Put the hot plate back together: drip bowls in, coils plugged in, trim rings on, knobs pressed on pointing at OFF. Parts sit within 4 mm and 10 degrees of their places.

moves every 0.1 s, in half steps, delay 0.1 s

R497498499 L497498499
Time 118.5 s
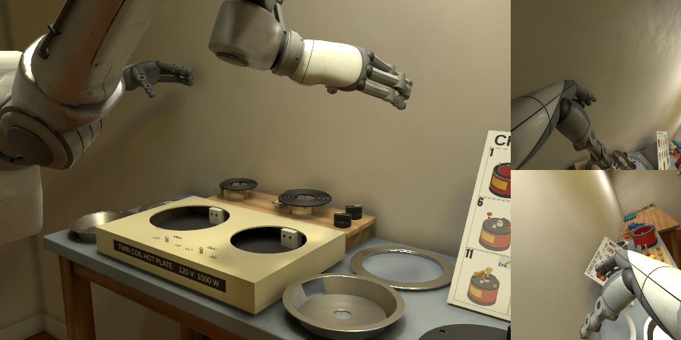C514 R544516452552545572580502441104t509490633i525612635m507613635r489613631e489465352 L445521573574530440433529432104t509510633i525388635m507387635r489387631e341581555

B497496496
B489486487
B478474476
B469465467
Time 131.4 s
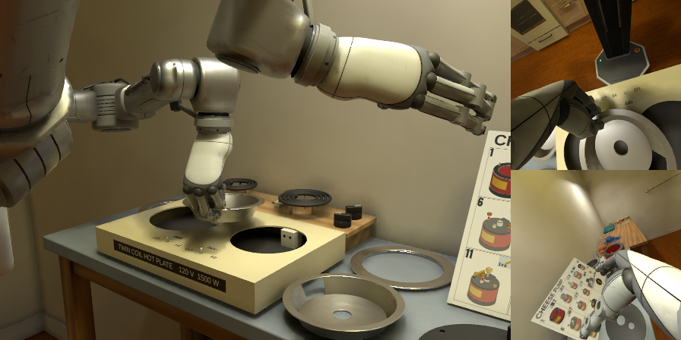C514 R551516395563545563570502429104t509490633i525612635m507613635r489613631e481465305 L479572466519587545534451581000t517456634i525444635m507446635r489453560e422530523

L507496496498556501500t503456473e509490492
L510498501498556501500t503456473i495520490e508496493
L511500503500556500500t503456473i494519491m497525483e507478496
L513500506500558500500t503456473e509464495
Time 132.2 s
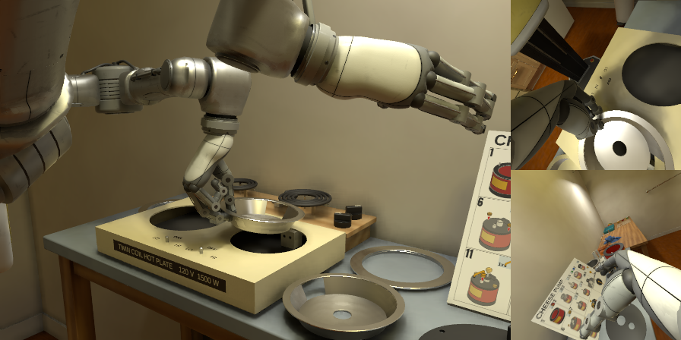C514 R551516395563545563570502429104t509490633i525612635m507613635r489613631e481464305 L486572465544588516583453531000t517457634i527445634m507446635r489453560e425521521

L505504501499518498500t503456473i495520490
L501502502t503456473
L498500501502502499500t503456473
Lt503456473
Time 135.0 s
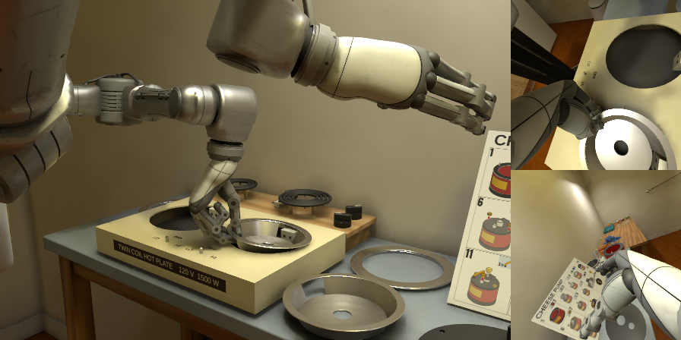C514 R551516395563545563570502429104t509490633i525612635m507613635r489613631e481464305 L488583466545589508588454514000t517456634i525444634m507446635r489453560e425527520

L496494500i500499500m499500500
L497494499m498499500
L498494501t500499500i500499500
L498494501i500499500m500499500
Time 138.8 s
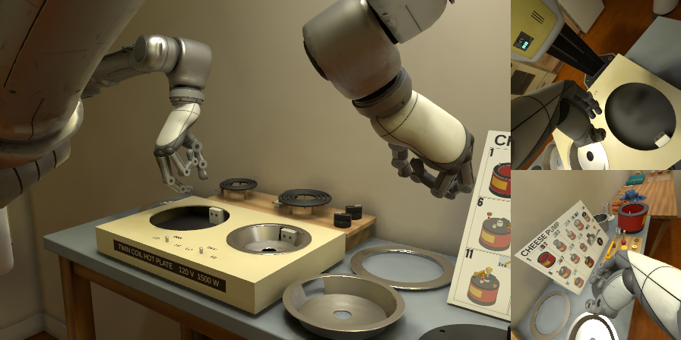C514 R554545406504574567585533458028t515529634i526572636m506572635r489544571e496480307 L465564494540590515559462571028t515471634i526427635m507427635r489457571e386518546

R507558524481476523500t500502499i500497499m500497499 L451498574486454492500
R509560523481476523500t501511497i499494498m500494498r500500498 L450498572488454491500
R507562524481476523500t500501500i499500500m501500500r500500501 L450500572489454490500
R506562525480476521500t500504500i500498500m500498500r500500499 L450500572490456487500
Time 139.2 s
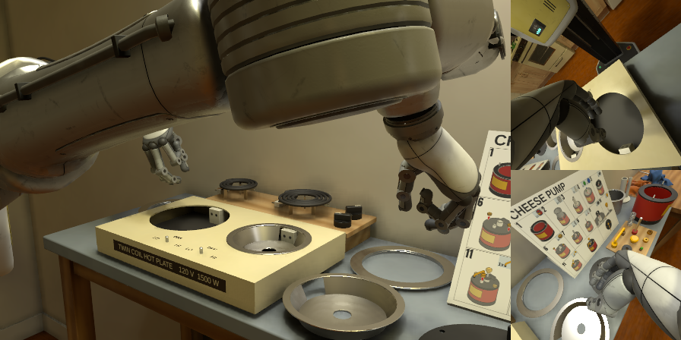C514 R555557410482580557584542467021t516532633i525569635m506569635r489544571e508500309 L457563508540590519533466588028t515471634i526427635m507427635r489457571e368520550

R506562525476476519500t499495502i501503501m500503501r500500501 L451500574490456487500
R507564526476476519500 L451502574492454486500
R505564527475476517500 L450502572492454486500e396488491
R507564526476476515500t500499500 L451502570493454485500
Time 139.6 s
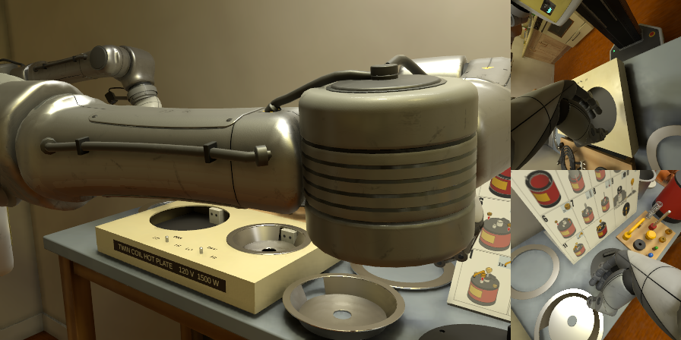C514 R556573415457583536581553476023t515531634i526570635m507570635r489544571e521522325 L445564526540587528494473596028t515471634i526427635m507427635r489457571e339519550

R506560525478478513500 L452502571495454484500
R501550518483484510500 L453506568498456485500
R502534511489490505500 L455506565499458487500
R500518504494496501500 L465506550500466488500
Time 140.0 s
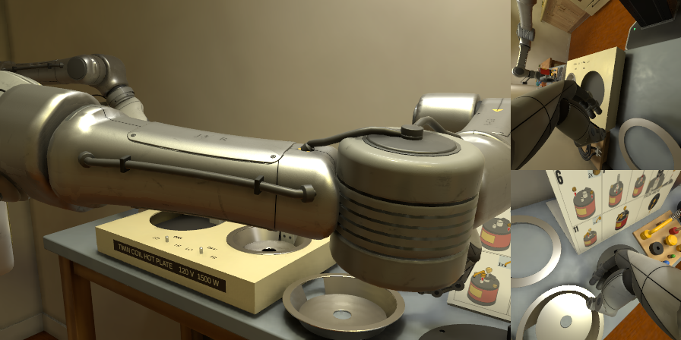C514 R557584419446582518579557479023t515531634i526570635m507570635r489544571e526529336 L437565540539585537463478590028t515471634i526427635m507427635r489457571e324517546

R500506500 L476508531501478490500
L486506516501490495500
hold
hold
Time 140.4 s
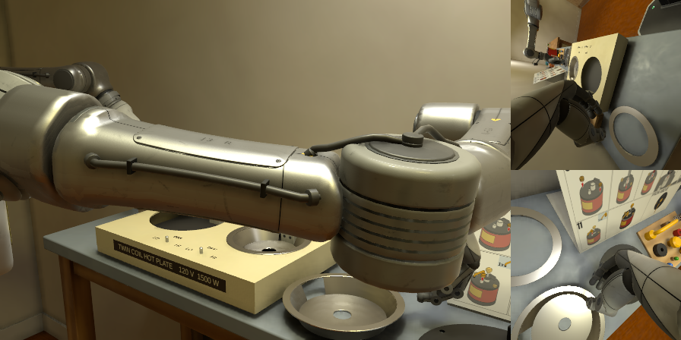C514 R557586419445582514579557479024t515531634i526570635m507570635r489544571e526531338 L431566548537582543446481582028t515471634i526427635m507427635r489457571e315515542

hold
R497498499
hold
R496496498 L499500498500498500500
hold
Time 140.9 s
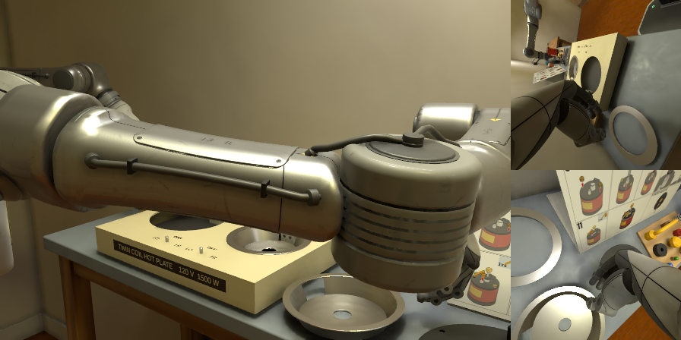C514 R557586419445582514579557479024t515531634i526570635m507570635r489544571e526531338 L431566548537582544446481582028t515471634i526427635m507427635r489457571e315515542

L499500498
R497498499
hold
R497500499
R495508499
R488518500
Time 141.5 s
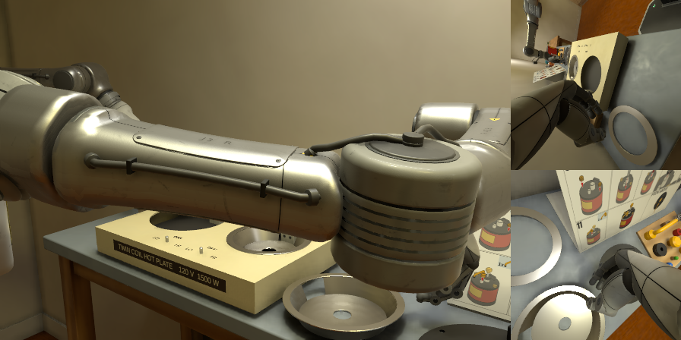C514 R556586419445582515579557479024t515531634i526570635m507570635r489544571e526530338 L432566548537582544446481582028t515471634i526427635m507427635r489457571e315515542

R485528502
R483532503
R485530502
R487526501t500501500i500499500m500499500
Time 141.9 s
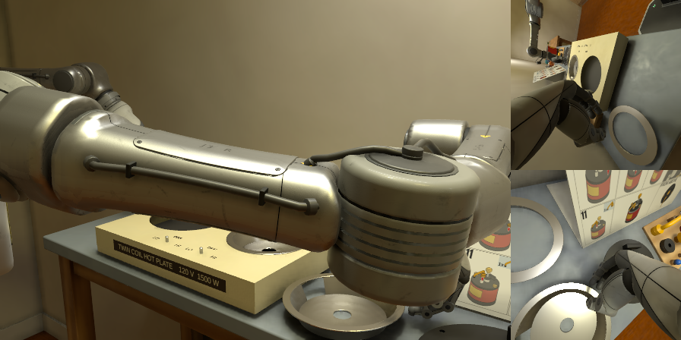C514 R554593420445582514579557479024t515531634i526570635m507570635r489544571e526533337 L432566548537582544446481582028t515471634i526427635m507427635r489457571e315515542

R489518502t501505500i500495500m500495500
R491510501
R495504499t501504500i500495500m500495500
Rt501504500i500495500m500495500
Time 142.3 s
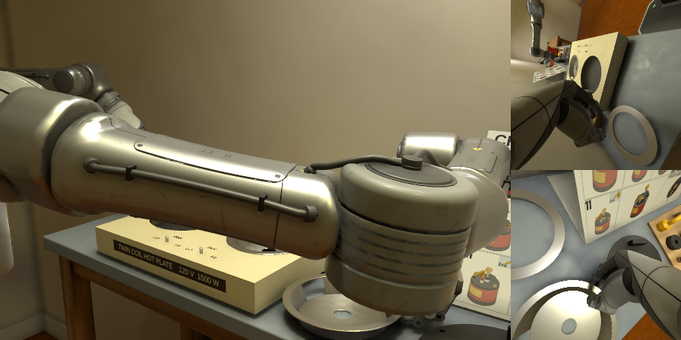C514 R552596420445582514579557479015t516535634i526566635m507566635r489544571e526535337 L432566548537582544446481582028t515471634i526427635m507427635r489457571e315515542

Ri500495500m500495500
Rt501504500i500495500m500495500
Rt501504500i500495500m500495500
Ri500495500m500495500
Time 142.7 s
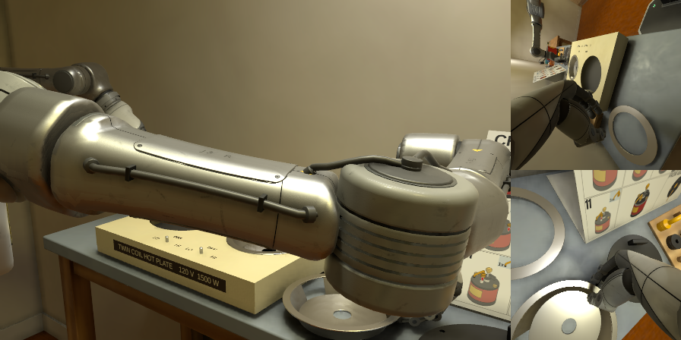C514 R552597420445582515579557479005t517539634i526560636m507560635r489544571e525535337 L432566548537582544446481582028t515471634i526427635m507427635r489457571e315515542

Rt501504500i499495500m500495500
R500492500t500505499i499497499m500498499
R498484501t502523490i497489494m499491494r500500498
R497470499t505539477i495481489m498483488r500500497
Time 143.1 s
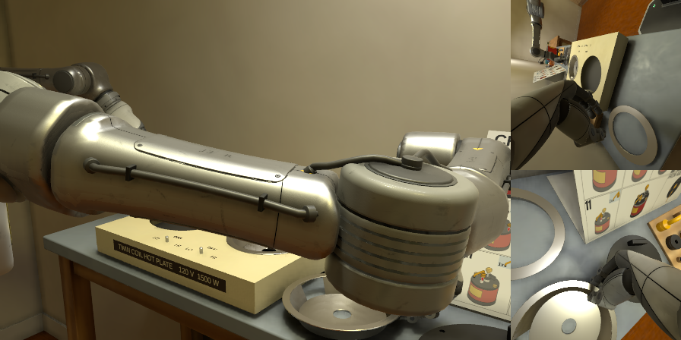C514 R552596420445582515579557479000t517541635i526556636m507556635r489544571e526535337 L432566548537582544446481582028t515471634i526427635m507427635r489457571e315515542

R499458498t507545471i494478488m498479486r500500497
R499446498t506543473r500500497
R497440499t506543473r500500497
R497448499t506542473i494477488r500500497
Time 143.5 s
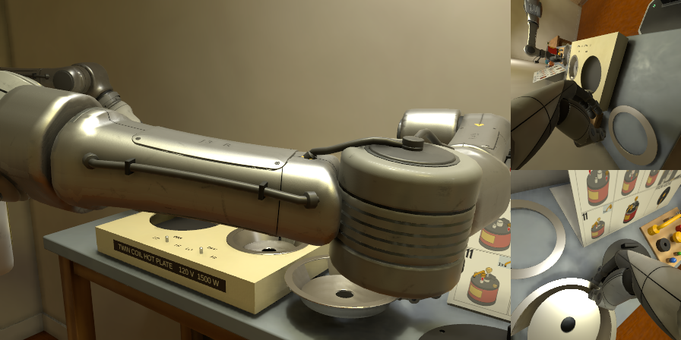C514 R552585420445582515580557479000t518544633i525556635m507556634r489544567e526530337 L432566548537582544446481582028t515471634i526427635m507427635r489457571e315515542

R499460498t506542473r500500497
R499478498t506542473r500501497
Rt505542473r500501497
R498496501t505542473r500501497
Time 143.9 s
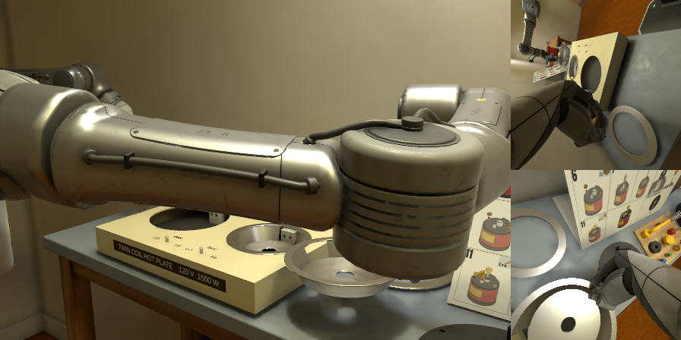C514 R552580420445582514580557479000t518544633i525556635m507556634r489544563e526527337 L432566548537582544446481582028t515471634i526427635m507427635r489457571e315515542

Rt505542474m498478486r500501498
R497496499t505542474
R496486500t505542474r500502499
R487472506500504500500t505542473m498479486
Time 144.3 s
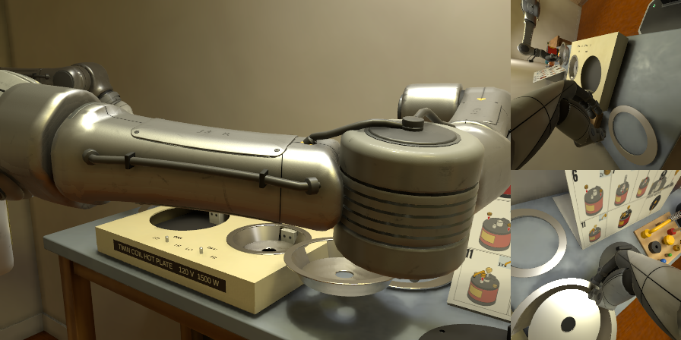C514 R552580420445582514579557479000t518544633i525556635m506556634r489545561e526527337 L432566548537582544446481582028t515471634i526427635m507427635r489457571e315515542

R464458522500516500500t505542473i494478488
R438452537499526498500t505542473
R419456552499532498500t505542473
R407464559496536498500t505542473e516494549
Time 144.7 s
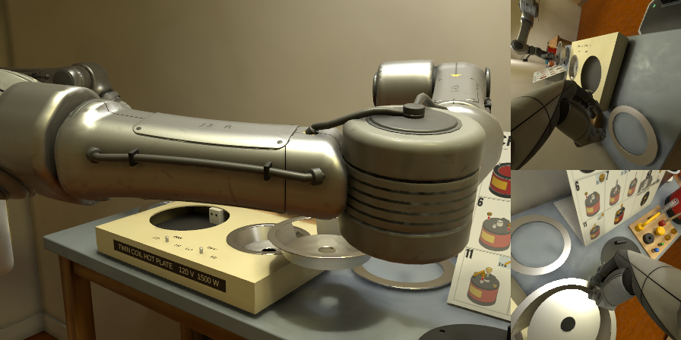C514 R543571427449583522577556468000t518544633i526556635m507556634r489547560e527525339 L432566548537582544446481582028t515471634i526427635m507427635r489457571e315515542

R403472564496538498500t505542473e518476561
R399478566499540498500t505542473e518474571
R397484565497540499500t505542473e517474581 Le505500501
R397488565497538499500t505542473e515468594 Le505500501
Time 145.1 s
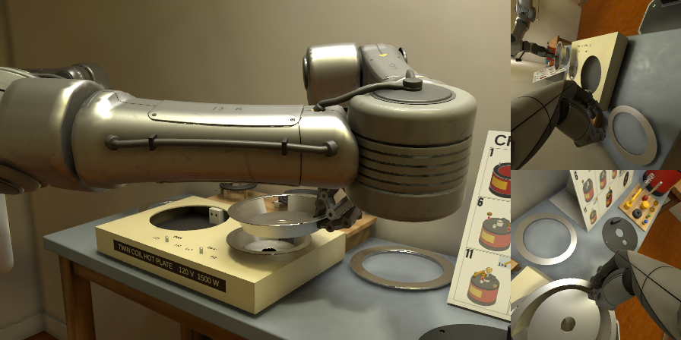C514 R523566441459585534566553447000t518544633i526556635m507556634r489547560e531521350 L432566548537582544446481582028t515471634i526427635m507427635r489457571e315515542

R399492566497536499500t505542474e510472601 Le505504501
R399492566497536499500t504542474e504468610
R398496567497536499500t504542474e497480619
R399498568497536499500t504542474e489476624
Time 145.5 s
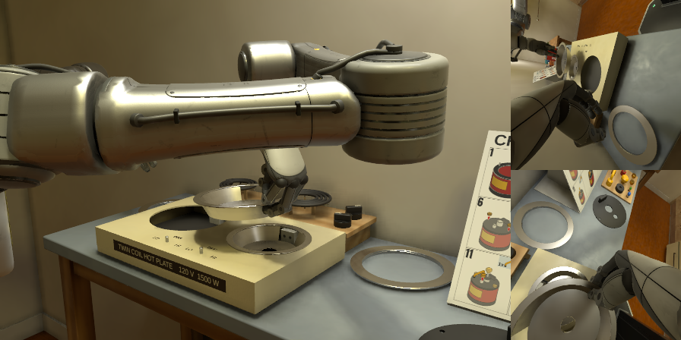C514 R502565455471586541550550429000t518544633i526556635m507556634r489547560e533515371 L432566548537582544446481582028t515471634i526427635m507427635r489457571e315514542

R401502567497536499500t504542474e480482625
R402504569497536499500t504542474e472498624
R403510571498534501500t504542474e460510627
R407514566498532501500t504542474
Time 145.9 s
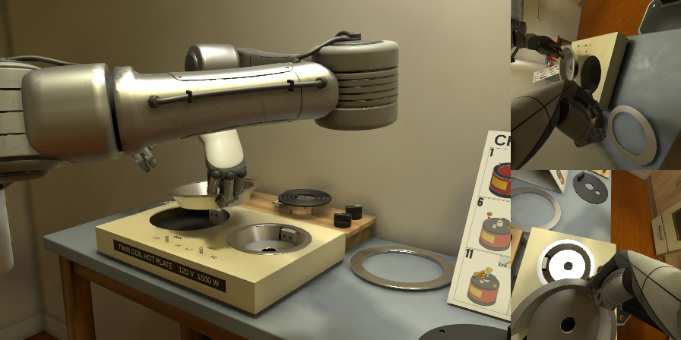C514 R482566471484588545530548417000t518544633i526556635m507556634r489547560e529511399 L431566548537582544446481582028t515471634i526427635m507427635r489457571e315514542

R419518559498528501500t504542474
R436520546498524501500t504542474i494479489
R460522527501516502500t504542474
R481520511t504542474
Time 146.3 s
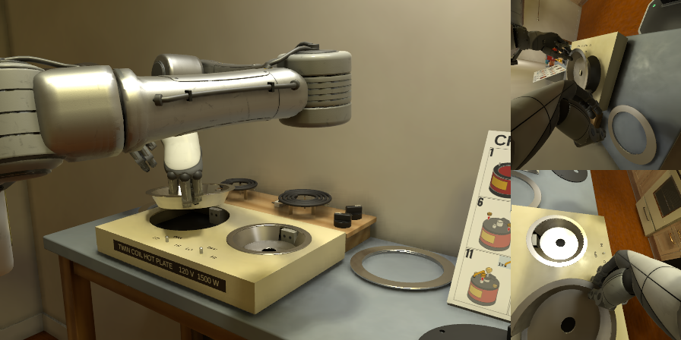C514 R466571483493589545513545412000t518544633i526556635m507556634r489547560e519514420 L431567548537582544446481582028t515471634i526427635m507427635r489457571e315514542

R494512501t504542474
Rt504542474
Rt504542474
Rt504542474
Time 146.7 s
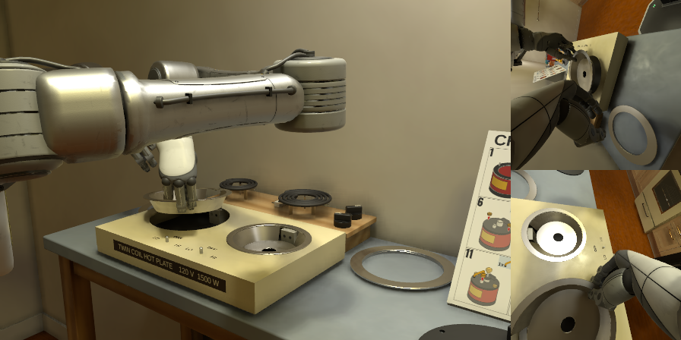C514 R465573484493589546512546412000t518544633i526556635m507556634r489547560e518516423 L431566548537582544446481582028t515471634i526427635m507427635r489457571e315514542

Rt504542474
Rt503542474
R502498496t503542474
R504498495t503542474
Rt503542474
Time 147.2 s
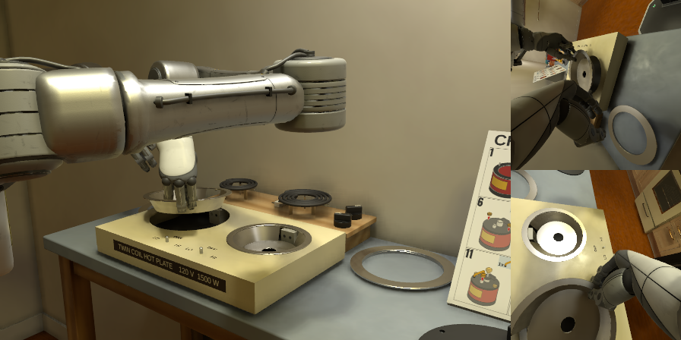C514 R465573484493589546512546412000t518544633i526556635m507556634r489547560e518516423 L431567548537582544446481582028t515471634i526427635m507427635r489457571e315514542

Rt503542474
Rt503542474
Rt503542474
R499502498500502500500t503542474
R499510498t503542474
R499520498t503542474
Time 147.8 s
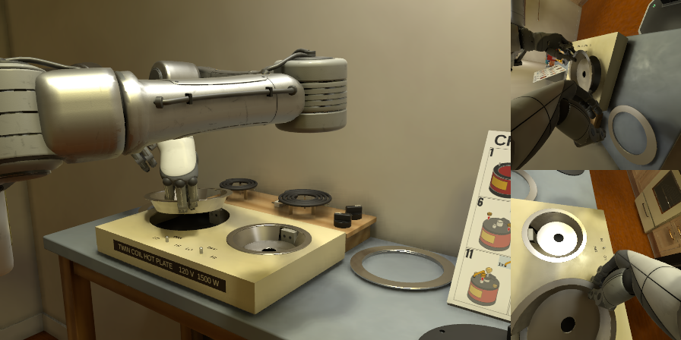C514 R465574484493589545511546412000t518544633i526556635m507556634r489547560e518517423 L431566548537582544446481582028t515471634i526427635m507427635r489457571e315514542

R501526497t503542474
R500526496t503542474
R500522496t503542474
R498518497t503542474
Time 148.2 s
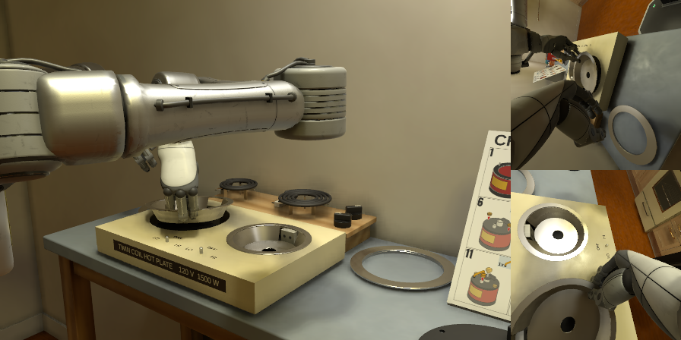C514 R465579484493589545511546412000t518544633i526556635m507556634r489547560e518519423 L431567548537582544446481582028t515471634i526427635m507427635r489457571e315514542

R499514498t502542474
R501508497t502542474
Rt502542474
Rt502542474
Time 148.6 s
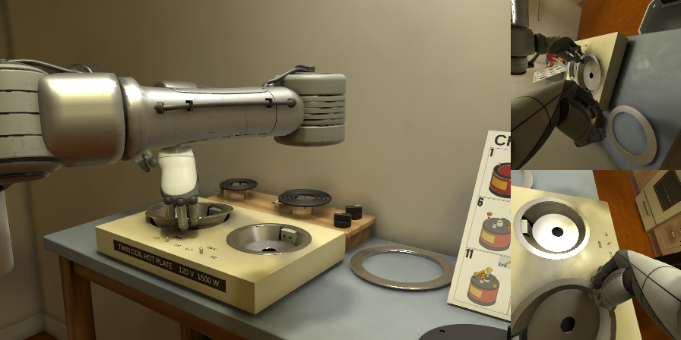C514 R465583484493589545511546412000t518544633i526556635m507556634r489547560e518521423 L431567548537582544446481582028t515471634i526427635m507427635r489457571e315514542

Rt502542474
Rt502542474
Rt500523490i497489495m499489494
Rt500501500i500499500m500499500
R499496498t500499500i500501500m500501500
R499494498
R498492497t500500499i500501499m500501499
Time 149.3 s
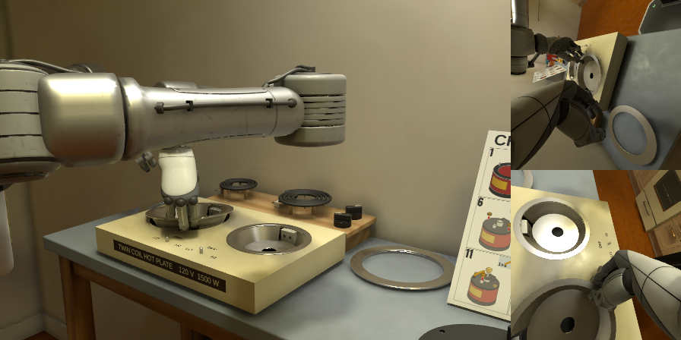C514 R465582484493589545511546412000t517542634i526557635m507557635r489547560e518521423 L431567548537582544446481582028t515471634i526427635m507427635r489457571e315514542

R500492496m500501499
Rt499496500i500505500m500505500r500500501
R501494495t499491500i501511500m500510500r500498505
R500494493t498488501i501515500m500512501
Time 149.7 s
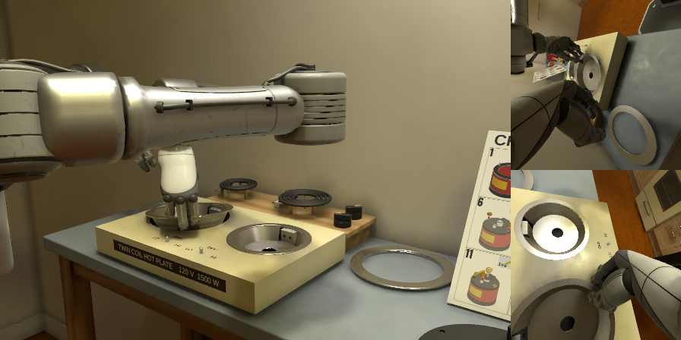C514 R465581484493589546511546412003t517540633i526559635m507559634r489547560e518521423 L431567548537582544446481582028t515471634i526427635m507427635r489457571e315514542

R501496490i500515500m500510501r500499506
R502498487i499506501m500507501r500499506
R501496486i499500500m500503500r500499505
R502496487i499497500m500501500r500499504
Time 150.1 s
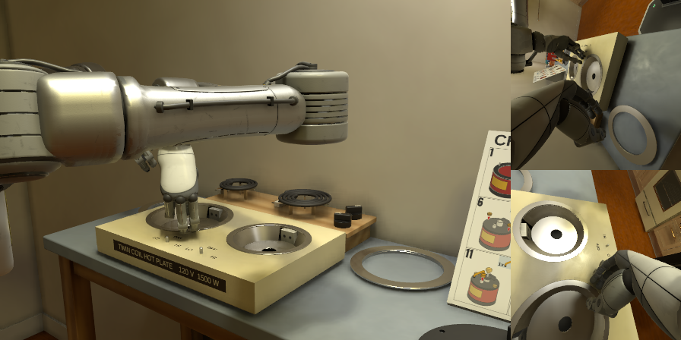C514 R465581483493589546511546412029t515529634i526576635m507572635r489545567e518520422 L431567548537582544446481582028t515471634i526427635m507427635r489457571e315514542

Ri500498500m500499500r500499502
hold
hold
hold
hold
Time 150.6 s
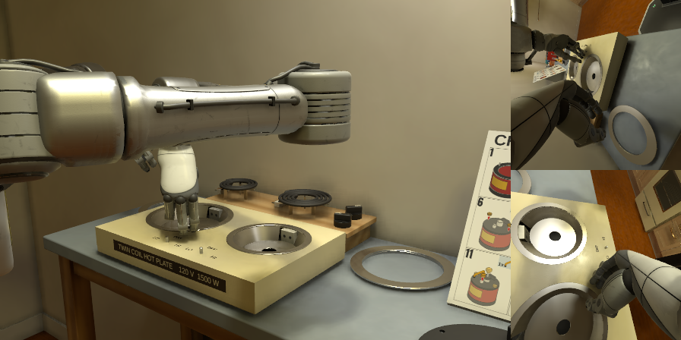C514 R465580481493589546511546412028t515528634i526573635m507573635r489543571e519520421 L431567548537582544446481582028t515471634i526427635m507427635r489457571e315514542

Lt499508501i501489500m500496500r500500501
Lt495530501i501464496m500476499r499499514
Lt492550493i500444486m500451491r498475542
Lt493556481i498445478m499441480r497426546
Lt495540480m499459481r499410525
